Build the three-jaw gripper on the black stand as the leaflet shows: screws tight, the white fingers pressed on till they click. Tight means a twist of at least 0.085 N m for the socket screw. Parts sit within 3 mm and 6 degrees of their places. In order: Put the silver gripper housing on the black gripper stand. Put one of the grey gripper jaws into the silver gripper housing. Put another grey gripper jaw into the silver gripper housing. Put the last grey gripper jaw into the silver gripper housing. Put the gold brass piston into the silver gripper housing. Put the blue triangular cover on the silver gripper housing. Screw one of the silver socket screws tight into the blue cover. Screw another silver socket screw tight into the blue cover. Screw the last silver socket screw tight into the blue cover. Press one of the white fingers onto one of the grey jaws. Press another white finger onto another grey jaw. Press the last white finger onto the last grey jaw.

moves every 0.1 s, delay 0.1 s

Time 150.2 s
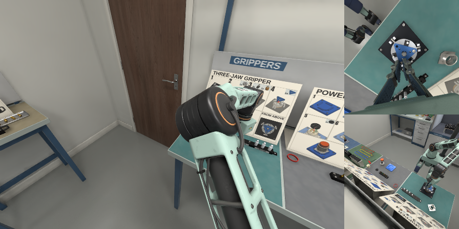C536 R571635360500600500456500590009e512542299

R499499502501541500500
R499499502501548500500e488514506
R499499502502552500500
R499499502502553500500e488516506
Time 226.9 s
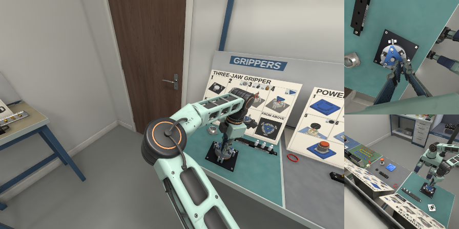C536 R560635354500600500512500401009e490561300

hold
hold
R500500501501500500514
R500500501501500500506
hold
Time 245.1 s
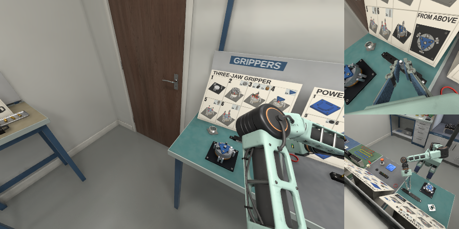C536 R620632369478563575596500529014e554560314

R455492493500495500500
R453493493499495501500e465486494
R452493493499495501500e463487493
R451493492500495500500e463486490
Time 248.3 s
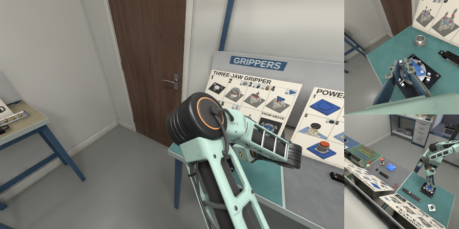C536 R557632359463563569588500548014e507545300

hold
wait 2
R500504501
R500502501
R500500500e496502500
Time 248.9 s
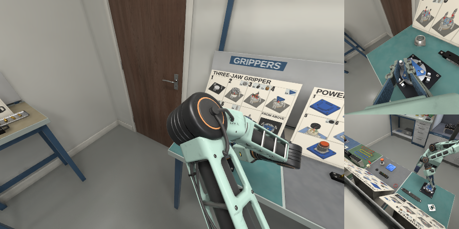C536 R557632359463563569588500548014e507545300

R500498500
hold
hold
R500498500
hold
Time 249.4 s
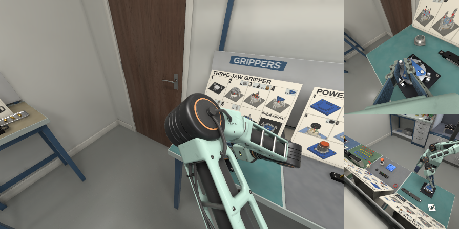C536 R557632358463563568588500547014e506546299

hold
R500498500501500500514
R500498500501500500512
hold
hold
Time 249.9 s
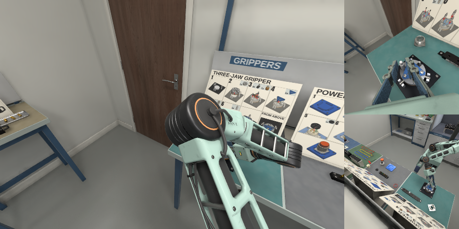C536 R557632359463563569588500547026e506545299

hold
hold
R504492493
R508484485
R511479481500501500500
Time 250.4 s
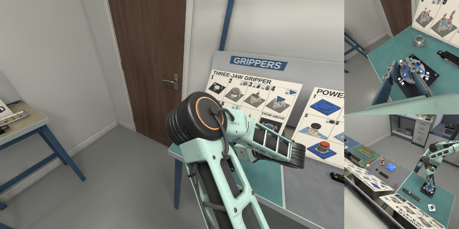C536 R558630356463563569588500547026e507544299

R515478481500502500500
R527481485500505501500e513491498
R540487492500510501524e519497506
R548497501501514501500e521503512
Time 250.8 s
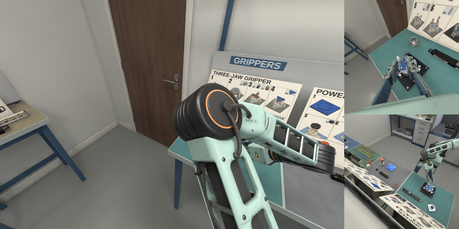C536 R567621349467563571591500542027e510539295

R551505508502517500500e522508515
R551511514501517500500e520513517
R551513517501518500500e518516517
R550515517502518500500e516517517
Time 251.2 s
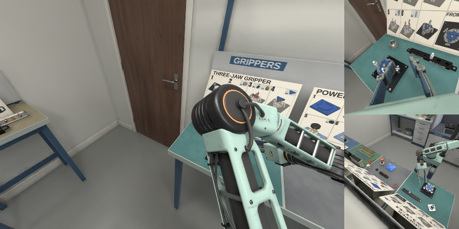C536 R589624353484561578598501519050e520542302

R549516517502518500500e514518516
R545517518502517500500e512519515
R538517518501515499500
R526518516501510499500
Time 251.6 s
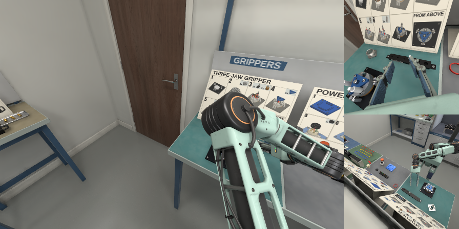C536 R610631361504559580600501494050e527549309

R514517514501506499500
R506511508
hold
hold
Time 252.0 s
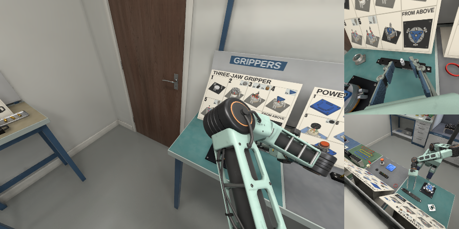C536 R616636365510559580599501487050e530555312

R500508508500500500476
R500516514
R501518515499500499500
R501514512
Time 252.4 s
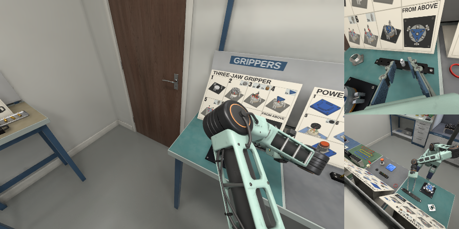C536 R616641369510559580599501487034e530558313

R501513510
R501511509
R501506505
hold
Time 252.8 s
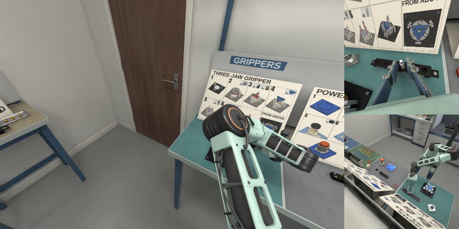C536 R616646373511559580599500487026e531562316

hold
R499500500500500500474
hold
R500500500
hold
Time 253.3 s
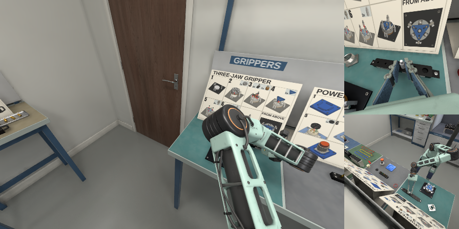C536 R616646373511559580599500486015e531562316

hold
hold
hold
hold
R500491500e497498499
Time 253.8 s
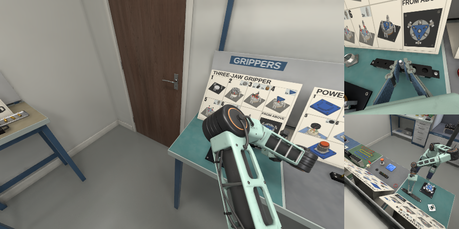C536 R616646373511559580599500487014e531562316

R500482500
R499478499
R500481499
R500489500
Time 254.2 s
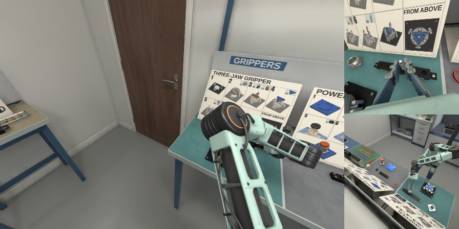C536 R616639373511559580599500487014e530559314

R500496501
hold
hold
hold
R493495494500498500500
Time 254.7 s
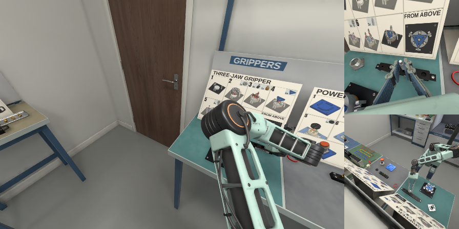C536 R616637373511559580599500487014e529557313

R484490489500496500500
R471487488500493500500
R461488491500490500500
R455488494500488500500e480486487
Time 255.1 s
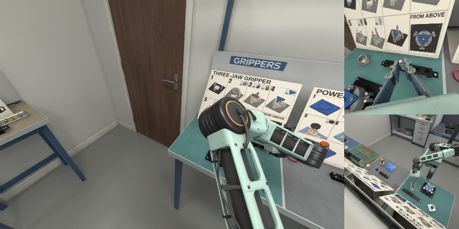C536 R609633370506559581600499492014e526553311

R453488495500487501500e479487487
R451488495500487501500
R451488495500487500500
R453490494500487500500
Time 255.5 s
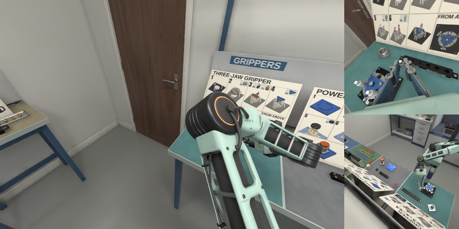C536 R589628367492559581600499510014e516547304

R458492495500489501500
R468498497500491501500e488496492
R480504498499494500500
R490505499
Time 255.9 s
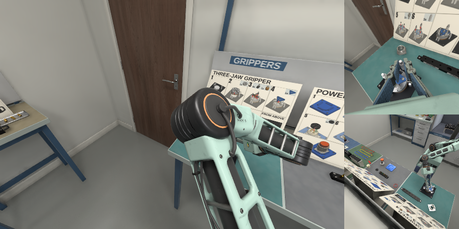C536 R572625365480559578597499525014e509542298

hold
hold
hold
R500504501
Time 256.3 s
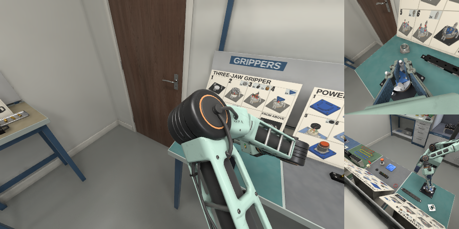C536 R569626365478559577596500528014e508543298

R500507501
R500507501
R500505500
R500504500
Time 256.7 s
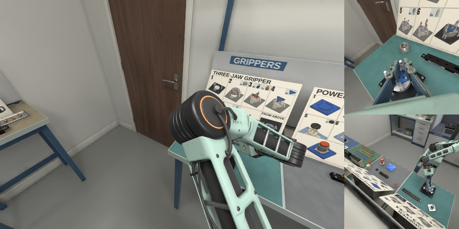C536 R569628365478559577596500528014e508544299

R501504500
hold
hold
R500500500
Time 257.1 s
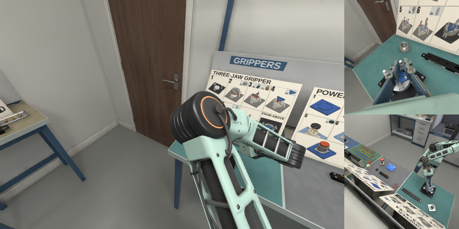C536 R569630365478559577596500528014e509545300

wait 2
R500503500
R500507501
R500508501
R501506501
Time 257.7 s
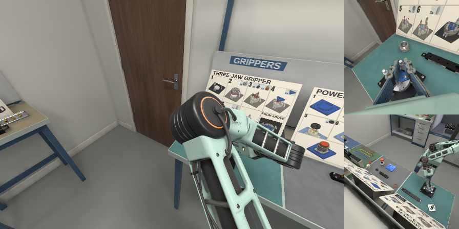C536 R569631365478559577596500528014e509545301

R500505501
R500505501
R500505501
R501506501
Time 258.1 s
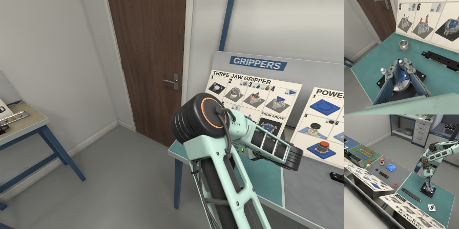C536 R569633365478559578596500528014e510547302

R501506501
hold
hold
R500504501
R500502501
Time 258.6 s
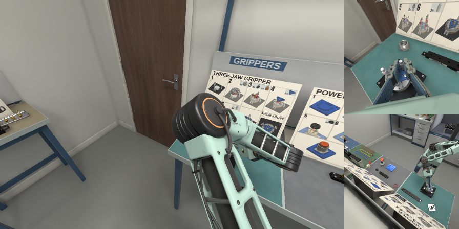C536 R569633366477558578596500528014e510547302

R500500501
R501498501
hold
R501498501
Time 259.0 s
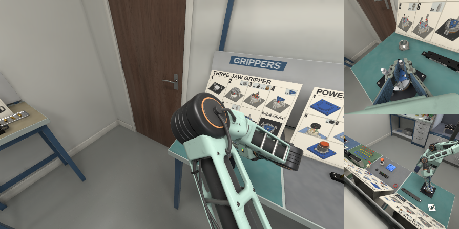C536 R569633365478560577596500528014e510546301

hold
hold
R501498501501500500514
R501498501501500500512
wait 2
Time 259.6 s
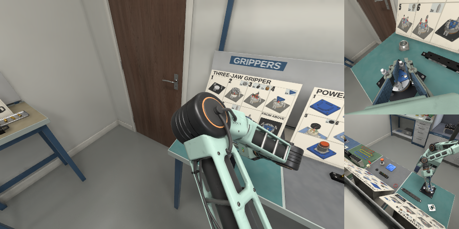C536 R569632365477559577596500528024e510546301

hold
hold
R502494493
R504486486e499492493
R506477481e499487489
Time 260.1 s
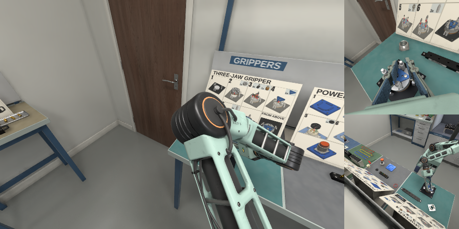C536 R569631364478559577596500528026e510545301

R505473479500500500540
R506473480500500500540
R506475482500500500540
R505479486500500500540
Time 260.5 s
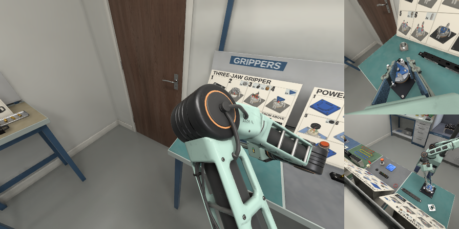C536 R572621356478559578596499528038e509538295

R503485489500499500530
R501492494
hold
hold
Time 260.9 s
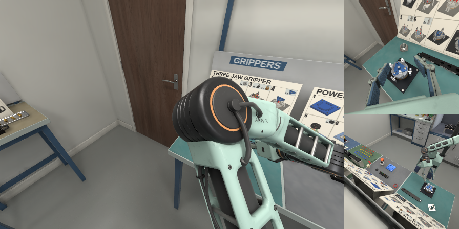C536 R573614351478559578596499528080e510534290

hold
hold
hold
hold
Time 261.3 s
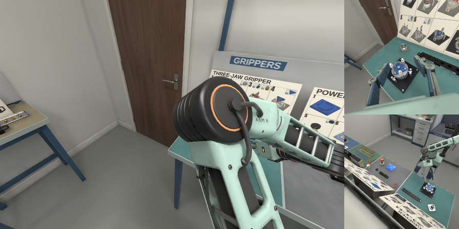C536 R573614351477559578596499528080e510534290

hold
hold
hold
hold
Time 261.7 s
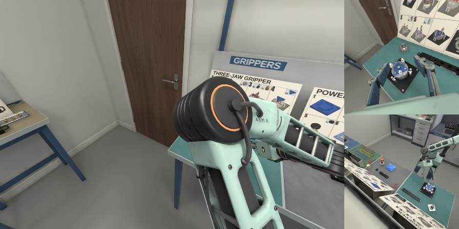C536 R573614351477559578596499528080e510534290

done
